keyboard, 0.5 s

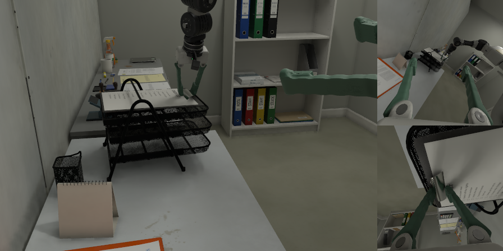R -8 325 1171, -12 94 32, -96 -3 -27, 29. L 179 79 447, -47 7 88, 79 -40 46, 124. Camera 561, 0 36 93, 100 1 0

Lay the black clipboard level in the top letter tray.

R> a1 f9 j1 x29
